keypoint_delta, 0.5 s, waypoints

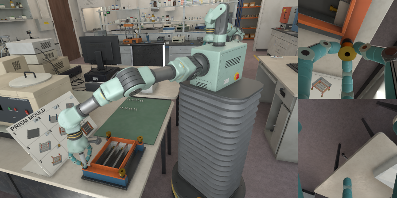R 441 319 1379, 0 100 0, -99 0 12, 142, tips 0 -82 147, 71 41 147, -71 41 147. L -332 597 592, 0 100 0, 52 0 -85, 22, tips 0 19 145, 16 -11 145, -16 -9 145. Base. Camera 692, -3 44 90, 100 6 0

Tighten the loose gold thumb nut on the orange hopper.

R500500500500500500500500500 L501499500460500516540500484t500472483i468522473m532520474 B500500500
